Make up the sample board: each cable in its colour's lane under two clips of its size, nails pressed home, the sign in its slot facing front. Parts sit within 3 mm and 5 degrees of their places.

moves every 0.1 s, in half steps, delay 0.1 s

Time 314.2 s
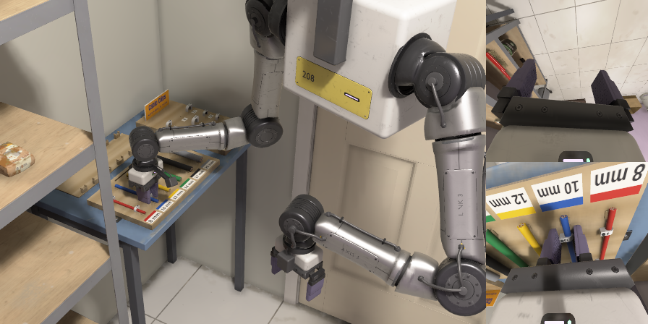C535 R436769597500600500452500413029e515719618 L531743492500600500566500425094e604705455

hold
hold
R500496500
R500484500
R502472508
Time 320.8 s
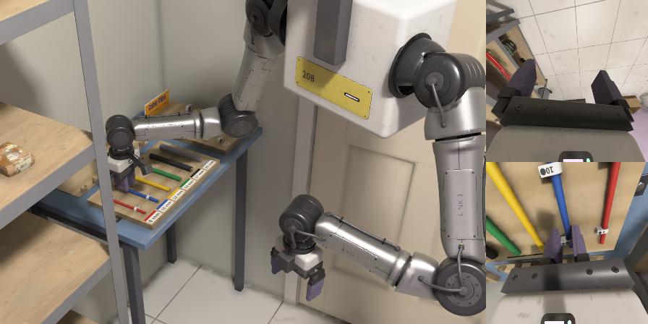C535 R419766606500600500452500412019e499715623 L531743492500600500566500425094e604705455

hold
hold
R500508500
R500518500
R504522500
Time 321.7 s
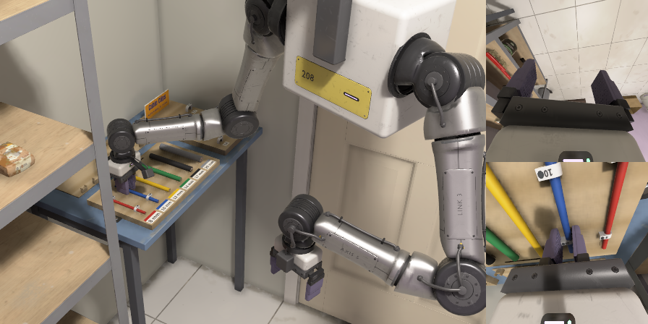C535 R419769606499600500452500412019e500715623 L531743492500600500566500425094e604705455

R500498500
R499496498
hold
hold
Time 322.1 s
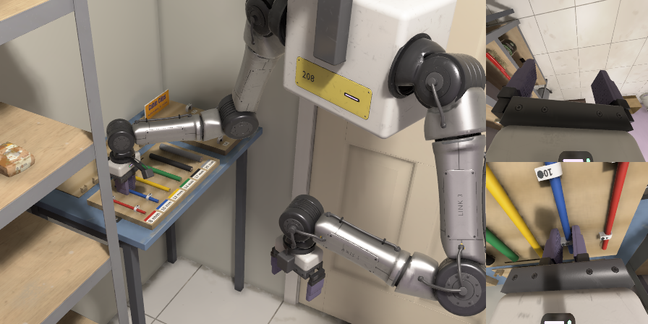C535 R419769606500600500452500412019e499716623 L532744492500600500566500425094e604706455

hold
R500500500500500500500
hold
hold
hold
R500500500500500500514
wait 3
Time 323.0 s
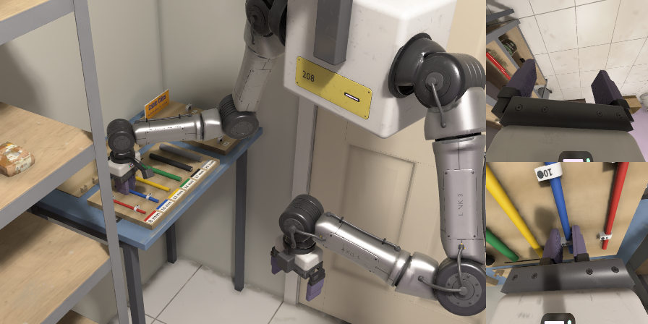C535 R419769606499600500452499412019e499715623 L531743492500600500566500425094e604705455

hold
hold
R500494500
R500480500
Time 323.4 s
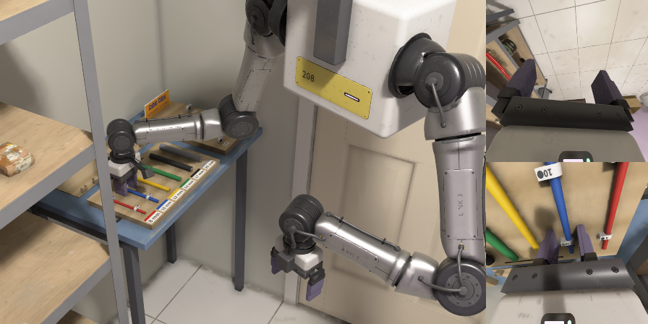C535 R419769606500600500452500412033e499715623 L531743492500600500566500425094e604705455

R503470510500500500503
R515466533
R528472560
R540484583
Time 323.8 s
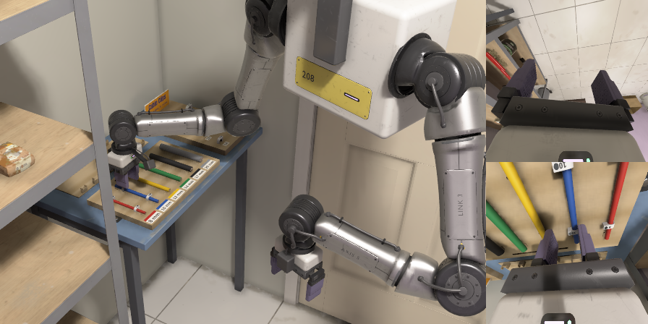C535 R421763610499600500452500412036e501715626 L531743492500600500566500425094e604705455

R545496596
R549500603
R549500603
R549500603
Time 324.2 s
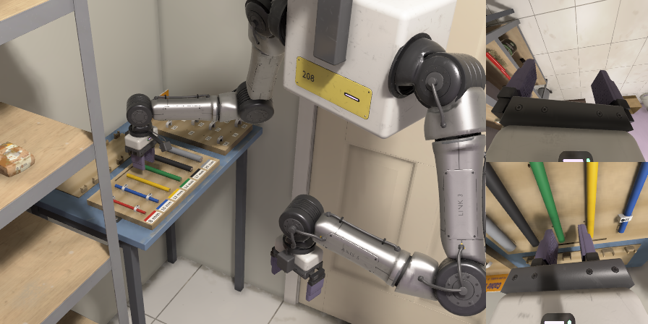C535 R431762631499600500452499412036e511712637 L531743492500600500566500425094e604705455

R547500604
R549502603
R548500602502500499500
R548500602
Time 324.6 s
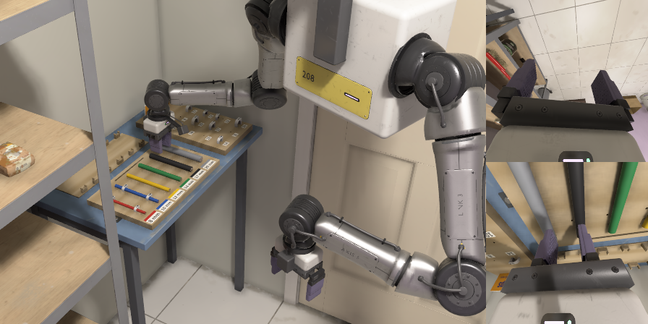C535 R441762653499600500452499412036e521706647 L531743492500600500566500425094e604705455

R546500603
R549500603
R548500602
R548500602
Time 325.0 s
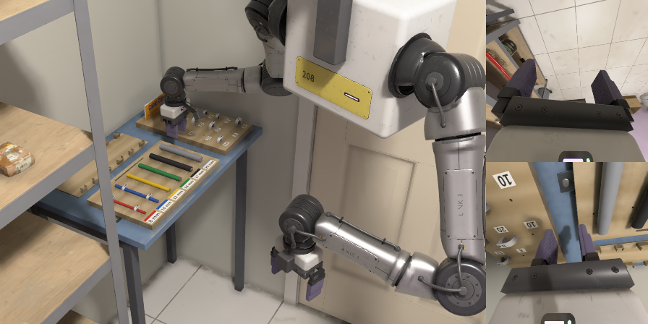C535 R451762675500600500452500412036e528700654 L531743492500600500566500425094e604705455

R548500602
R549500603
R546500603
R544502599
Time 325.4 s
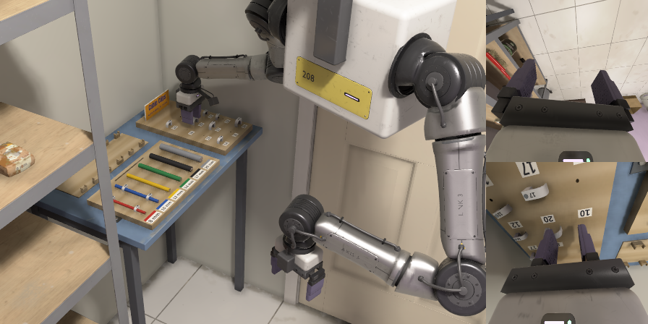C535 R462762697500600500452500412036e532694661 L531743492500600500566500425094e604705455

R540506588
R532516567
R522526541
R508530518
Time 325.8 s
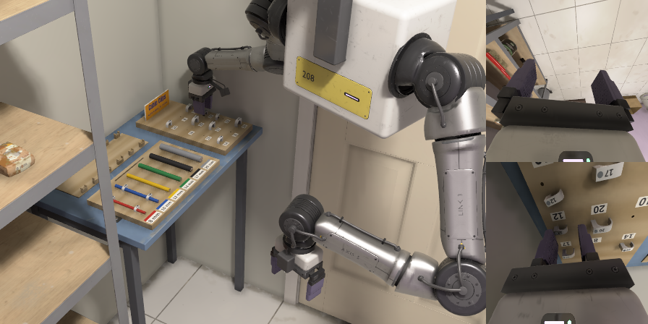C535 R470764714500600500452500412036e530689665 L531743492500600500566500425094e604705455

R500526504
R499514498
hold
R500500500499500498500
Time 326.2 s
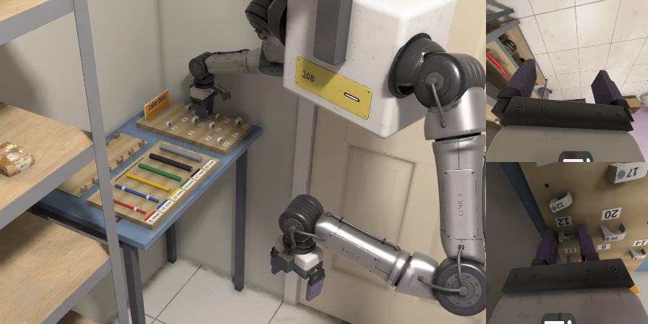C535 R470768715499600500452500412036e527690665 L531743492500600500566500425094e604705455

hold
hold
R500500500500500500464
hold
R500500500
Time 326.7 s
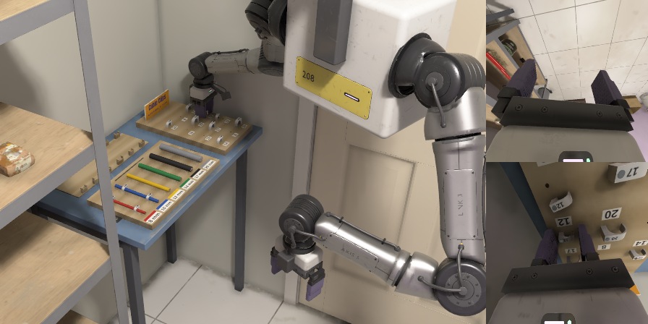C535 R470768715500600500452500412036e526690665 L531743492500600500566500425094e604705455

hold
hold
hold
hold
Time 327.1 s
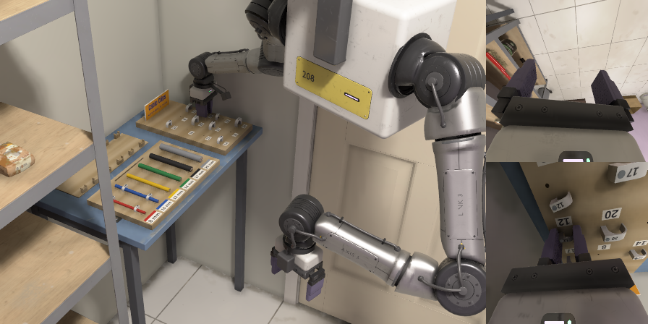C535 R470768715500600500452500412021e526690665 L531743492500600500566500425094e604705455

hold
R500494500
R500476500
R499462494
R496464477
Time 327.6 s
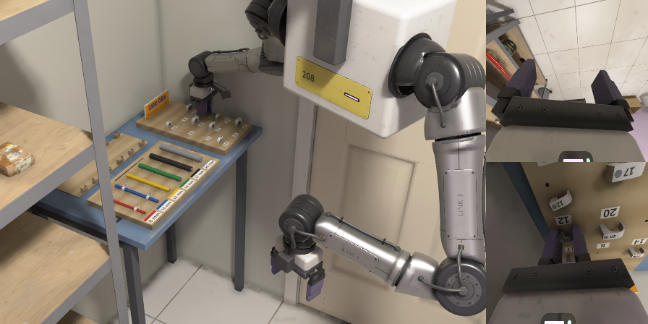C535 R470766715500600500452500412021e527689666 L531743492500600500566500425094e604705455

R489474453
R480484423
R475492403
R471498392
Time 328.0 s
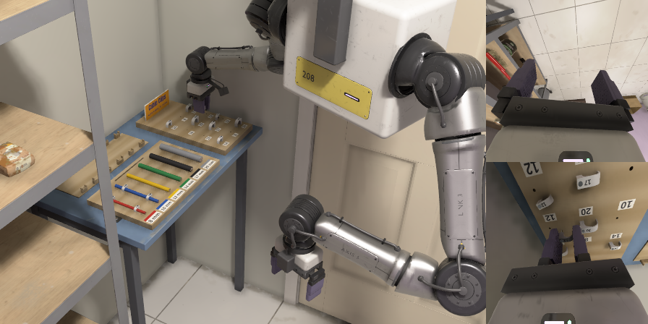C535 R468760706500600500452500412021e534689664 L531743492500600500566500425094e604705455

R472502389e515534463
R472502389
R472502389
R471500392
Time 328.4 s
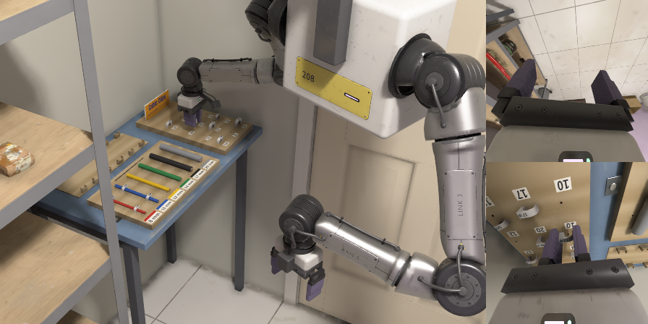C535 R462760682500600500452500412021e537696657 L531744492500600500566500425094e604706455

R471500392
R470500390
R470500390
R473500391501500502500
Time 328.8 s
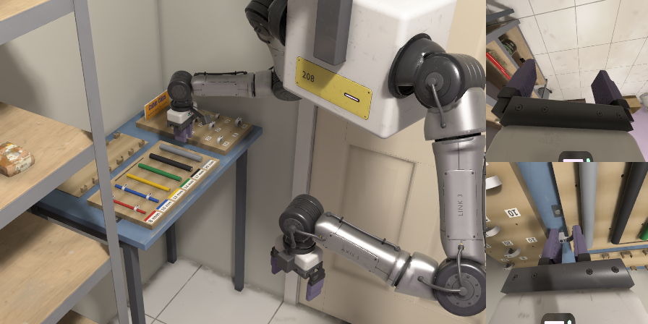C535 R456760659500600500452500412021e536702650 L531743492500600500566500425094e604706455

R473500391
R472502389
R470502390
R471500392
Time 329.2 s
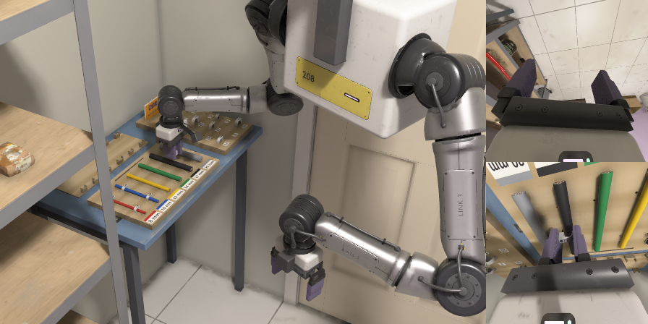C535 R450760635500600501452500412021e531709641 L532743492500600500566500425094e604706455

R472502398
R477510414
R484518437
R492524467
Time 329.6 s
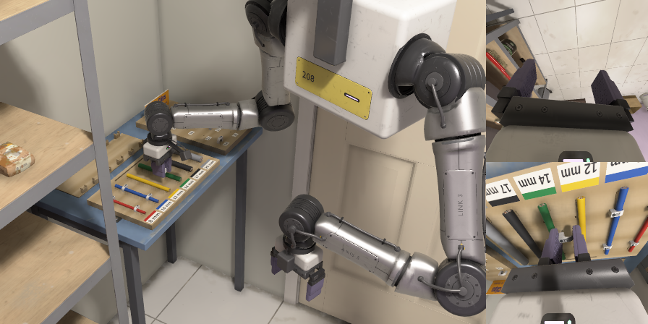C535 R444761614500600501452501412021e524715631 L531743492500600500566500425094e604706455

R498522489
R500514500
hold
R500500500
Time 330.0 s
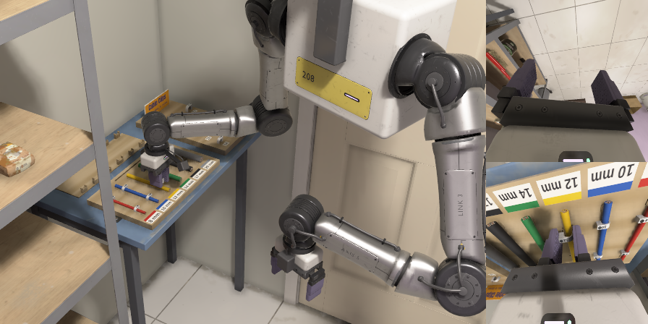C535 R443765610500600501452500412021e523716627 L531743492500600500566500425094e604706455

hold
hold
R501502502
R501504502
R500510500
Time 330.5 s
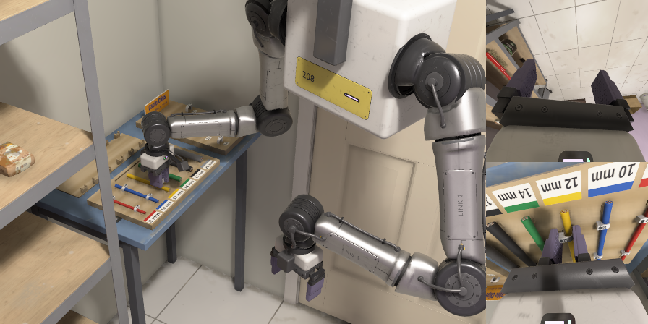C535 R443765610500600500452500412021e523716627 L531743492500600500566500425094e604706455

R500514500
R500516500
R500516500
R503518501
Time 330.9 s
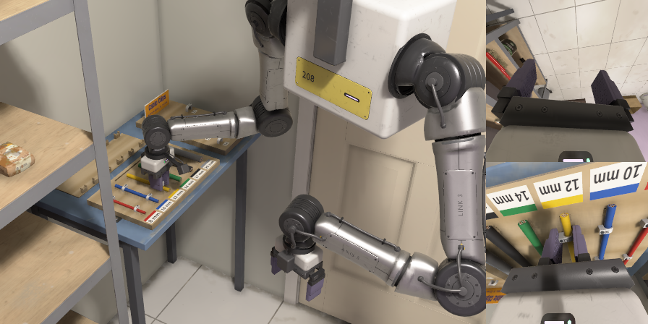C535 R443768610500600500452500412021e523716627 L531743492500600500566500425094e604706455

R507520500
R510524501
R510524501
R505512501
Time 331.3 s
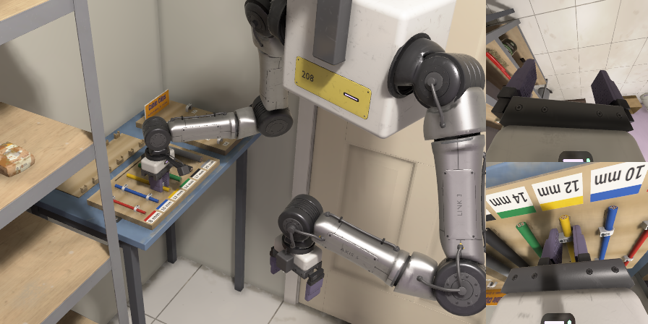C535 R443769610499600500452500412021e523716627 L531743492500600500566500425094e604705455

R501500502
R501498502
hold
hold
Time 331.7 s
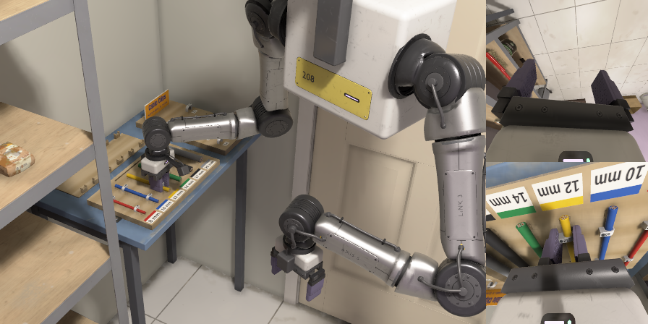C535 R443769610499600500452500412021e523716627 L531743492500600500566500425094e604706455

hold
R501498502500500500514
hold
hold
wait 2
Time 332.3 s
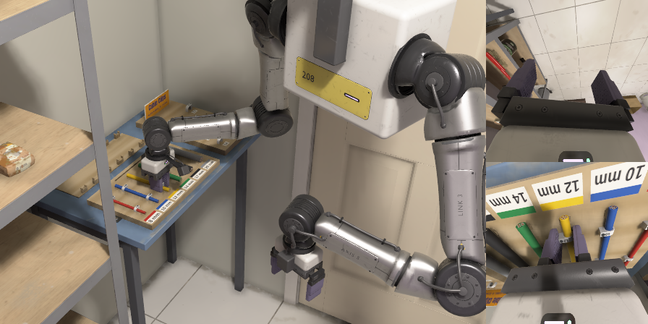C535 R443769610499600500452499412026e523716627 L531743492500600500566500425094e604706455

hold
R499498498
R500488500
R500476504
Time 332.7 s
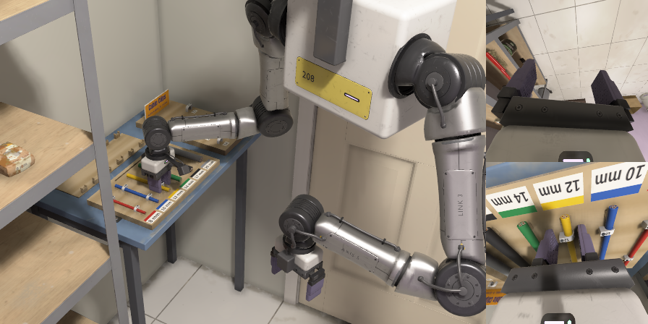C535 R443768610499600500452500412035e523716627 L531743492500600500566500425094e604706455

R509470523
R517470545500498500500
R531480572499494498500
R539492593499492498500
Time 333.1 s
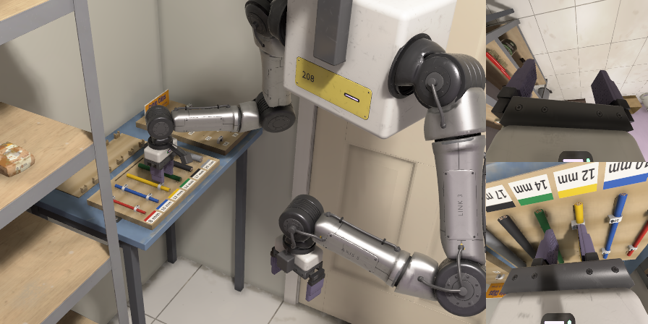C535 R446762616499600500453500412035e525715631 L531743492500600500566500425094e604706455

R542498603500494500500
R543500605502494499500
R542500603502492499500
R542500603500492500500
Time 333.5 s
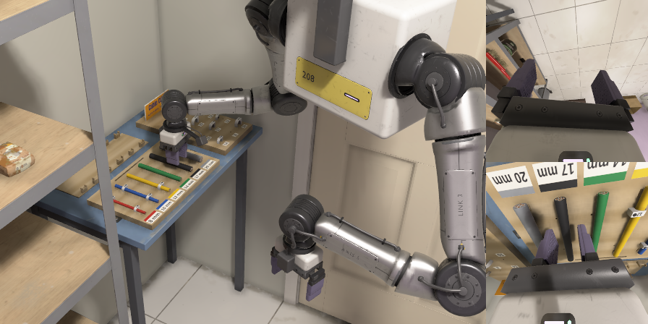C535 R454762638500600500457500409035e534708642 L531743492500600500566500425094e604706455

R542500603500494500500
R542500603500494500500
R542500603500494500500
R543500605500494500500
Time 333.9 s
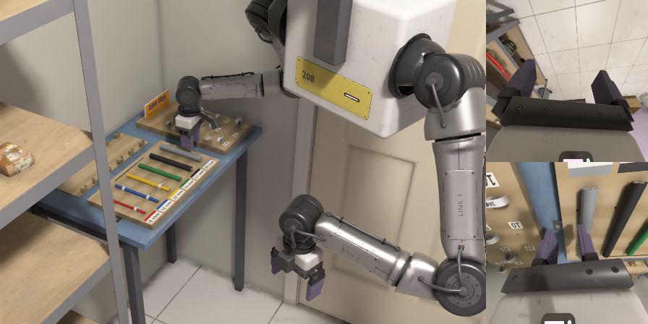C535 R463762660500600500462500407035e542699651 L531743492500600500566500425094e604706455

R542500603500492500500
R542500603500492500500
R542500603502494499500
R542500603502494499500
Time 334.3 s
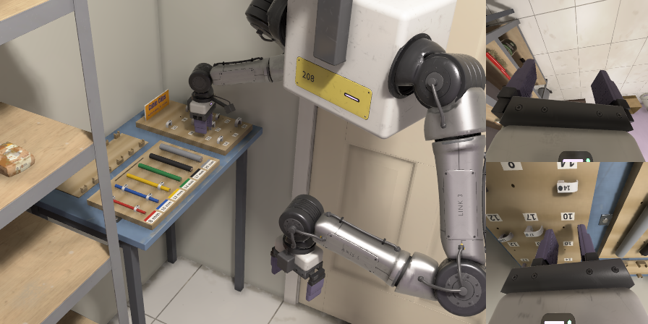C535 R472762682500600499467499406035e546691659 L531743492500600500566500425094e604706455

R541502601500494500500
R539504593501494502500
R529514573501494502500
R521526548
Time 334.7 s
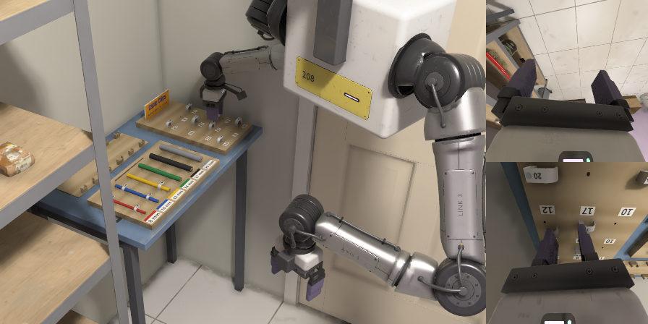C535 R481762703500600500471500404035e546685664 L531743492500600500566500425094e604706455

R509530523
R503528505
R500518500
hold
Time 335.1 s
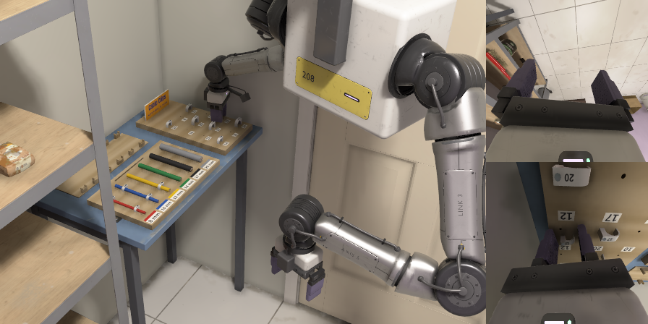C535 R483768707499600500472500404035e543686665 L531743492500600500566500425094e604706455

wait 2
R500498500
hold
R500498500
R500498500
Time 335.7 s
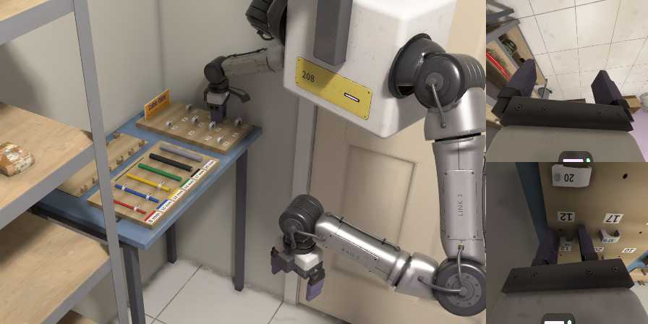C535 R483768707499600500472500404035e543686665 L531743492500600500566500425094e604706455

hold
hold
R500500500500500500465
hold
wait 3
